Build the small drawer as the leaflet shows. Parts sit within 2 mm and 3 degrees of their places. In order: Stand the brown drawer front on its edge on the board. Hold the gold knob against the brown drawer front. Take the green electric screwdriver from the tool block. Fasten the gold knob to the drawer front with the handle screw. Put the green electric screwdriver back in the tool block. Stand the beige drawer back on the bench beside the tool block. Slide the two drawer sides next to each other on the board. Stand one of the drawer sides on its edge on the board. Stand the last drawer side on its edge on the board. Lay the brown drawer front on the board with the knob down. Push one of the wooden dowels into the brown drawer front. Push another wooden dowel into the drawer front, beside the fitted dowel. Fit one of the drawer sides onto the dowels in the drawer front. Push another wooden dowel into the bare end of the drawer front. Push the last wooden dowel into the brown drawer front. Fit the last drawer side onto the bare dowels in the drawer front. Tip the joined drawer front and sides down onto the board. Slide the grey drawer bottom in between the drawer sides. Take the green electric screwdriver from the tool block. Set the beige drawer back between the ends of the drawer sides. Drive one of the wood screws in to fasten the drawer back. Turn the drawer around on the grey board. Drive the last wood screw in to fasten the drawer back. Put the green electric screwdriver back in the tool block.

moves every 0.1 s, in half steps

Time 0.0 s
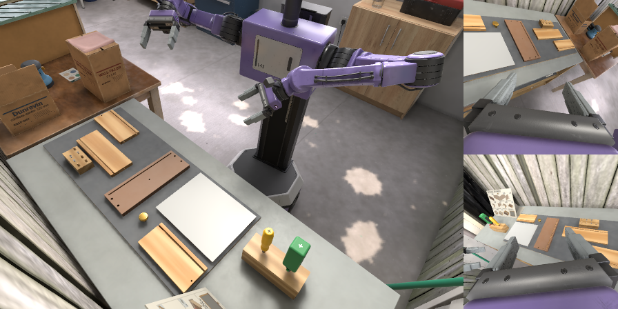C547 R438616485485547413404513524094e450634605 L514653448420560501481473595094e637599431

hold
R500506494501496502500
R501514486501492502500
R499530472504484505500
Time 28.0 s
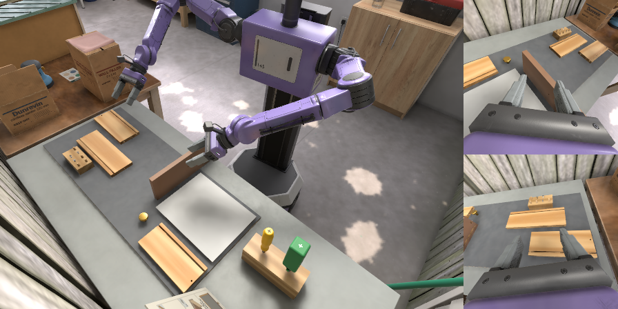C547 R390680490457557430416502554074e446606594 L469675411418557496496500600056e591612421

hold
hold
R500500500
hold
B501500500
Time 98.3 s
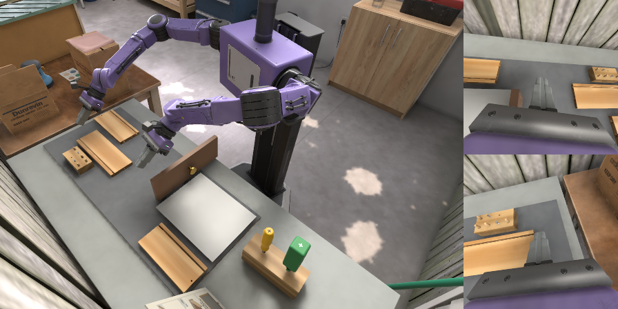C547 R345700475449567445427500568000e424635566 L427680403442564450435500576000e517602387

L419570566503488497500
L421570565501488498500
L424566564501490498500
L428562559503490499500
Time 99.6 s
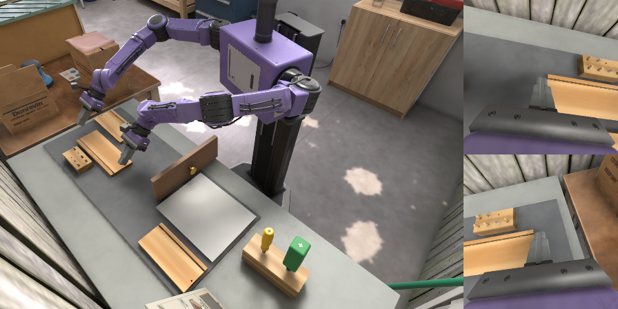C547 R345700475449567445427500568000e424635566 L403700422450567445426500567000e493624412

R502504501503498499500 L501506503
R504512502 L502514505
R504526502 L501528507
R504542500 L499540506
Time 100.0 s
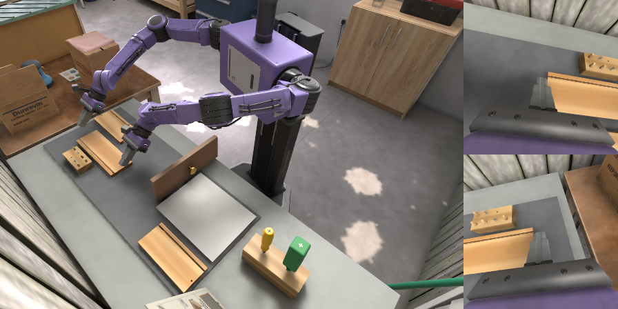C547 R346702475450567445426500567000e424635565 L403702423450567445426500567000e492625412

R505550498 L497548507
R506550496 L495548506
R510536493 L492538507
R513524491 L490524511
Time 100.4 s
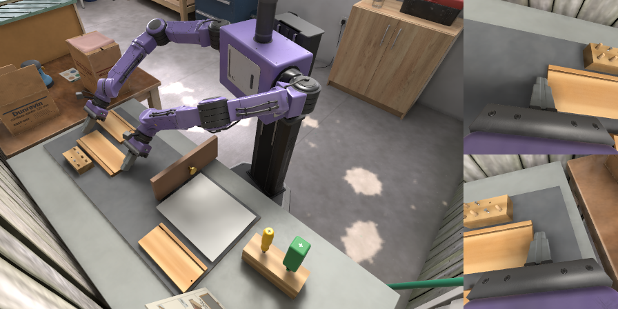C547 R347711474450567445426500567000e423638563 L402711424450567445426500567000e491631416

R511510490 L490512511
R510504492 L491502509
R507498494 L493498506
R508494493 L493494506
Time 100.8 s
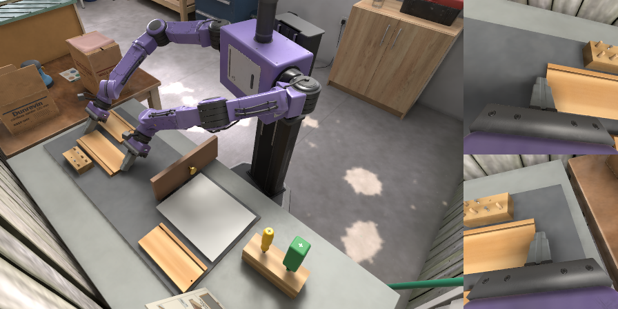C547 R348712474449567446426499568000e423639562 L401712425451567444426501567000e490633418

R506484492 L495484506
R509470491e502494510 L497472507502502501500
R517460492503498495500 L505460509505502498500
R525458494507498490500 L511458510511502494500
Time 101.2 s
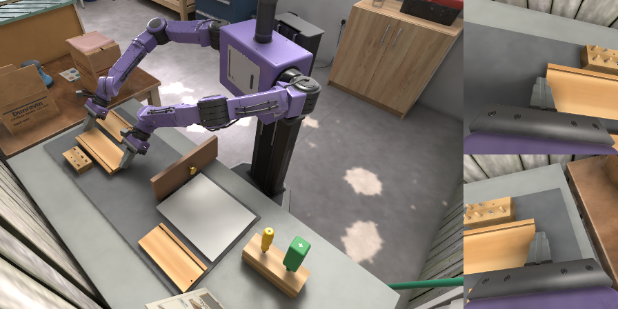C547 R349707474450569448427498568000e424638564 L402707425452568445426501567000e491631417

R537464495515498483500 L525464512519502487500
R550472497522498477500 L536470512527502479500
R560476499527498471500 L546474515531502475500
R565478502530498468500 L550476516534502474500
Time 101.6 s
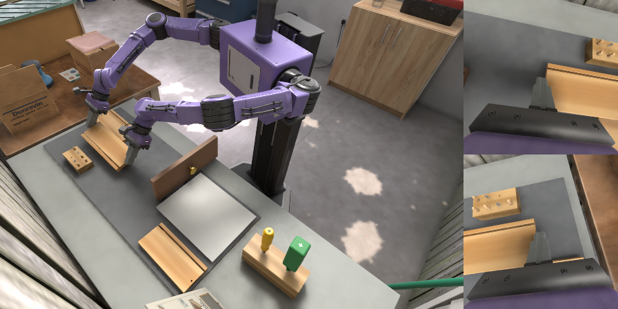C547 R356703475460582459427498568000e423632564 L409703426462582457426501567000e494625409

R567480502530498468500 L552480517535502472500
R565482503530498468500 L551480519535500472500
R562482504531498466500e494482471 L549482523536500470500
R558484507531498466500 L546482525536500470500
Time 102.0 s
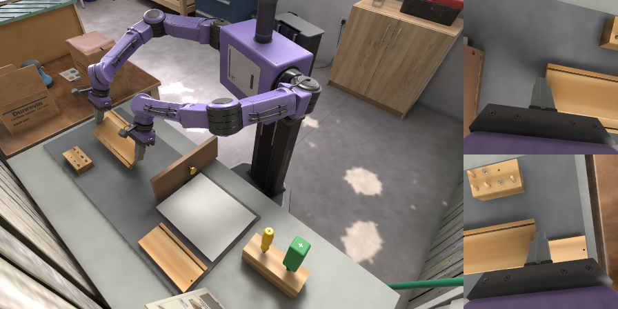C547 R366700478477595478426498568000e422627560 L419700429479595475426501567000e498623401

R556486513531498466500 L542484528536502470500
R553486514529498465500 L539484531537502473500
R550486516529498465500 L538484533537500473500
R550486516531500466500 L536486532537500473500
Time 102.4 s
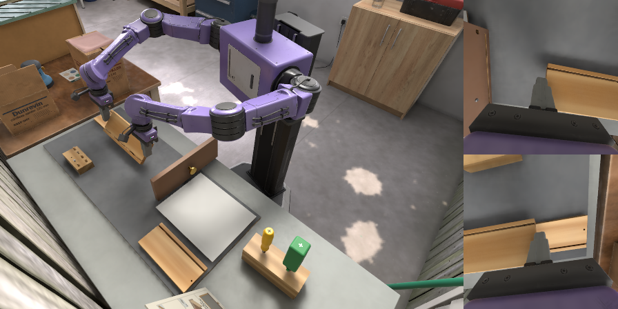C547 R373698481494600495426499567000e421624553 L426698433495600493426501567000e500623398

R550488516531500466500 L536488532536500470500
R549490518530500468500 L535488534536500470500
R549492518531500466500 L535490534536500470500
R551492519531500466500 L537490535537500473500
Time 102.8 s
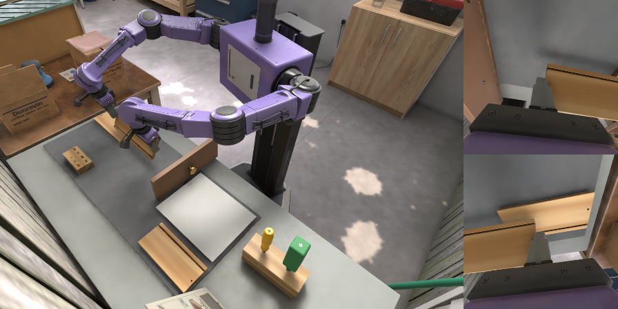C547 R381696487515597519426498567000e420622544 L434697438517597516426501568000e501626397

R550492516531500466500 L537492535537500473500
R550494516530502468500 L538494533535498472500
R550498516530502468500 L535494534536498470500
R549500518530502468500 L535496534536498470500
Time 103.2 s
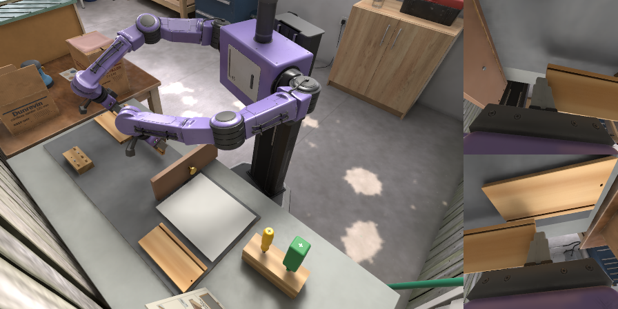C547 R388696491531588536426498567000e420623535 L440696442532589533426501568000e501631397

R544504514527502471500 L531502532532498473500
R540510510521502474500 L527508528527498479500
R531522504514502480500 L517518521519498487500
R522530499508502488500 L509526515512498492500
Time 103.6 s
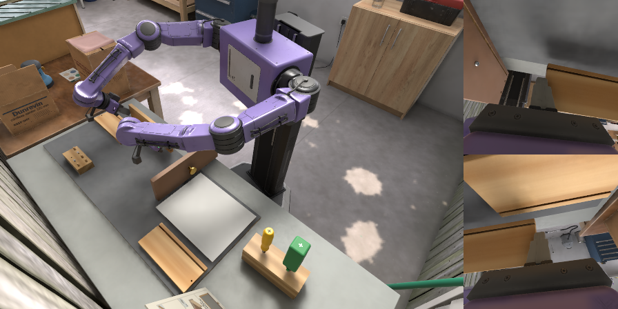C547 R394699495543575550425499567000e421626527 L446699446545576548426501568000e500636398

R513532495503502493500 L502528510
R507528494 L500524504
R503518499e501522498 L503516499
R498508504 L507508494
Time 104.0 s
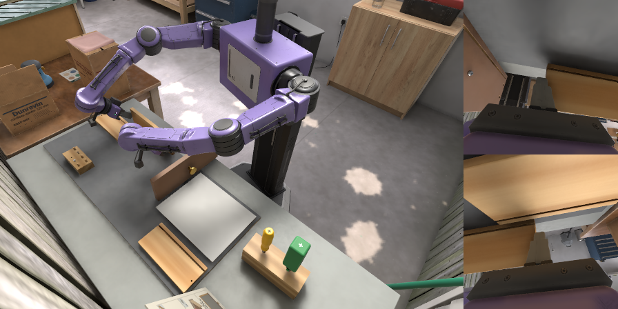C547 R394703495545574550426500567000e422630524 L447703446545574549426500568000e500639399

R495504506 L510504492
R490500507 L510500492
R494500504
hold
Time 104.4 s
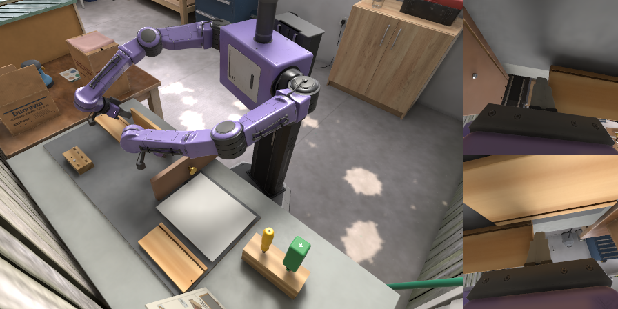C547 R393703496546574550426500567000e422631525 L449704445545575549426500567000e502639396

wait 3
R499500502
hold
L500500500
hold
hold
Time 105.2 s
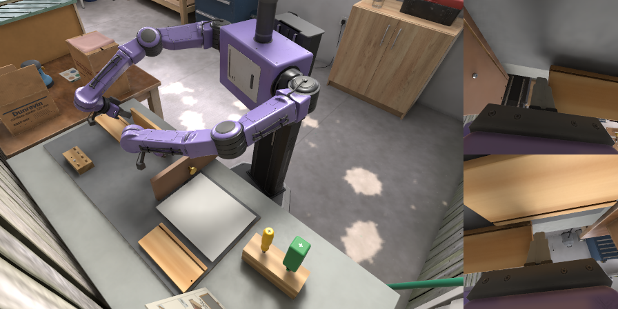C547 R392703497546574550426500567000e422631525 L449703445545575549426500567000e502639396

R499486497 L499486497
R496470494 L494470493
R490444489 L490444489
R487426485 L485424484502502501500
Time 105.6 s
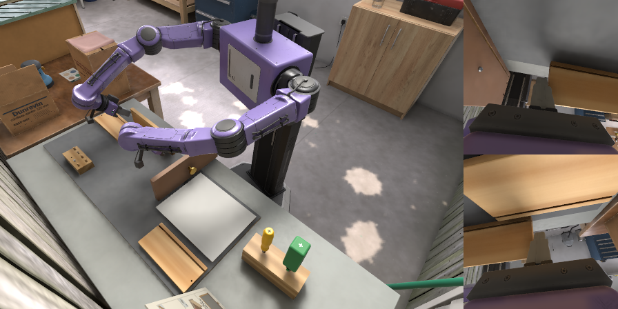C547 R392699496546574550426500567000e422629524 L448699444545575549426500567000e502637396

R483418484498496504500 L483416485501506503500
R481426484495492506500 L482420492501510507510
R478446490492484512500e504454506 L484440501500518515507
R476466495491476515500e502462521 L484460510499526522505
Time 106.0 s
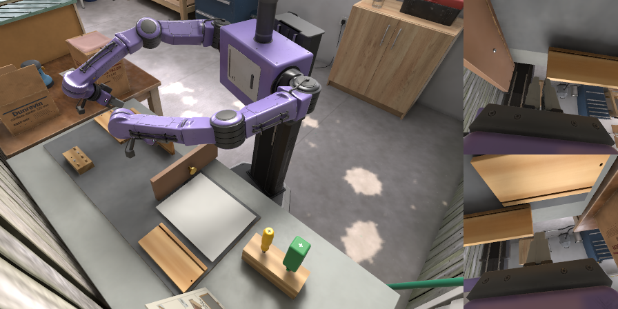C547 R388685493540577550423499564000e423621523 L444685442544576547430496571004e501629397

R474482499488470521500 L485482517497532525500
R473490501485466524500 L484496521498534528503
R471494500484466526500 L483502523498534528500
R472494498484466526500 L483502523500534529504
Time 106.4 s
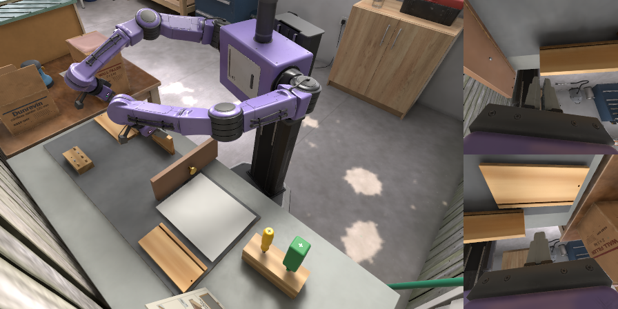C547 R383683493519585549412492547000e422616531 L441682446539584537448487584009e499625399

R475494497485466524500 L485502524500536529500
R475492497485466524500 L483502523500536529507
R473492496485466524500 L483502523497534530500
R472492498486466526500 L482502525497534530507
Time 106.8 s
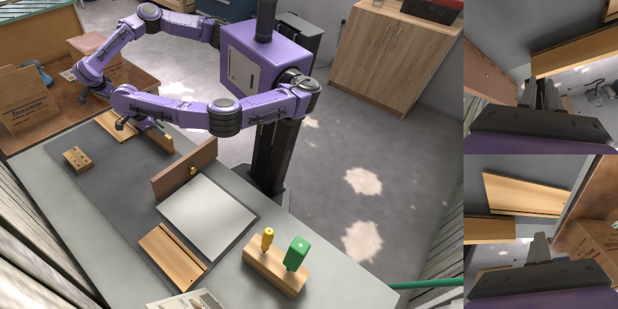C547 R378682492495591541406482528000e421615541 L438683450531591529471480594020e498623401

R473490496486466526500 L482502525499534530500
R475490497484466526500e502510558 L483502523500536529507
R476490495485466524500e504516559 L483500523500536529500
R476490495485466524500 L480500524498534528500
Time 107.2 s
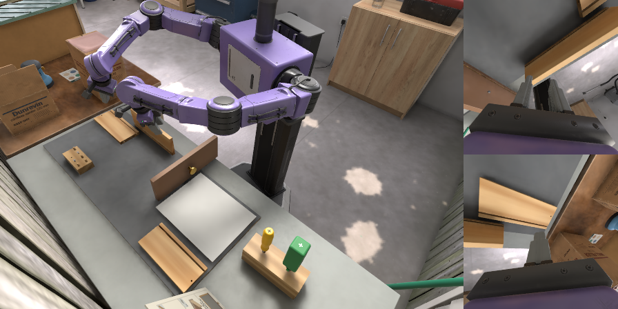C547 R373680491473592529406469510000e422616552 L435683454520595522497478597034e498622402

R474490495485468524500 L479500526499534530500
R474490495485468524500 L480502524499534530505
R477490494485466524500 L482500525499536530500
R479488493486468525500 L483500523499534526500
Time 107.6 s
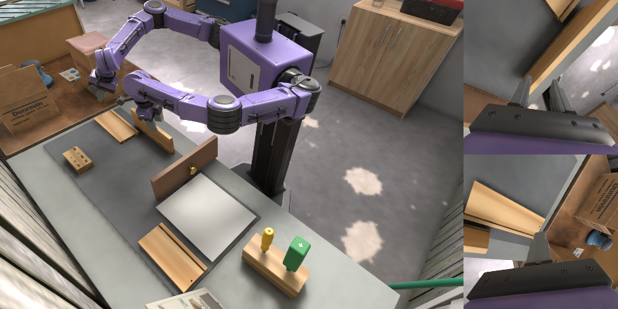C547 R369678490455588512411455494000e423619561 L431684459506598519523481595039e498621402

R486492496490478517500e511498534 L488500516499522517500
Re508472510 L494500508500510509500
Re507452494
Re508442484
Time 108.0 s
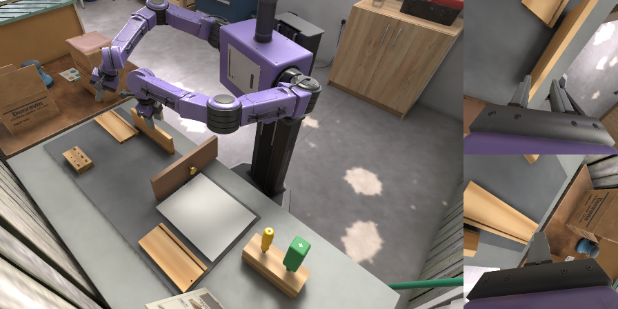C547 R367677490447585503416448488000e425615565 L430683461500598518534483592039e498621402

R501498498e510440483
Re512442479
Re514440475
R500498500500498500500e515440472 L500500500500500500503
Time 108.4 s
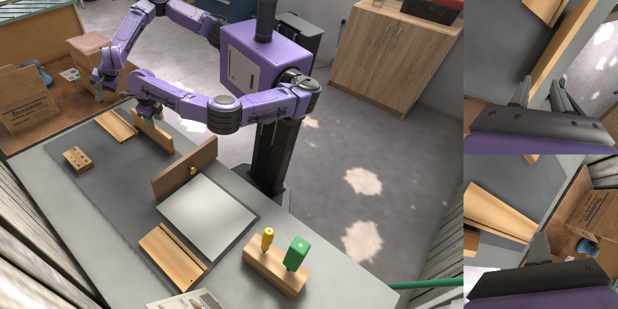C547 R367677490447585503415448488000e427605561 L430683461500598518534483592039e498621402

R494494499497490507500e515460496 L495500506498510508500
R487492494491478515500e519464507 L489500515499522517500
R488496488487474518500e538418469 L485498522499528522500
R485492495490476517500e550396444 L486498520499524522500
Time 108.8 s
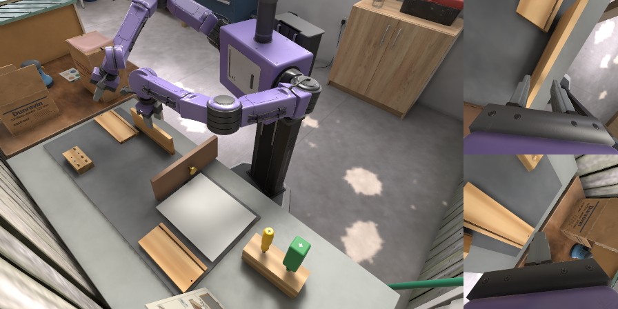C547 R365677488441581494421441482000e431595559 L428683463494598518545487588042e498621402

R484486501491480515500e542422458 L491500515500522520500
R485486500491480514500 L490500513501520518503
R486490498488476516500 L486498520500524520500
R484490497487476518500e499514539 L484498526499526522500
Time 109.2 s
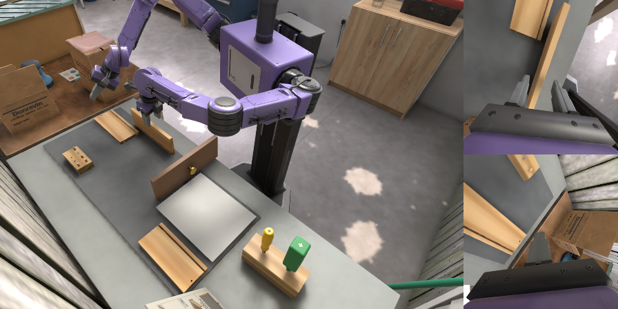C547 R363674488435574481431432475000e436586556 L426683466484597519558493581045e498622402

R487492499491478515500e501510531 L488500521498524519500
R494492495495484511500e501506518 L493500510500516513500
R498496495497492505500e499504511 L498500504501508507500
hold
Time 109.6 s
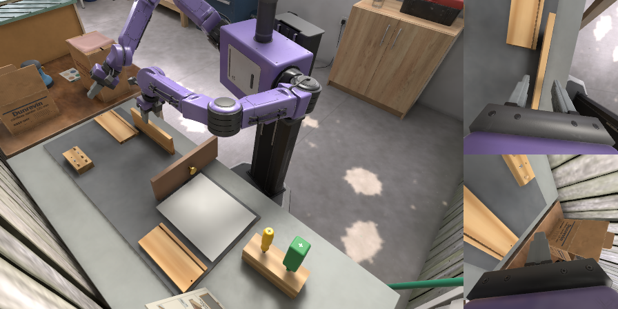C547 R361673487432567470439426471000e436587561 L424683469478595521567500574045e498623401

L499500502
hold
hold
L500508500
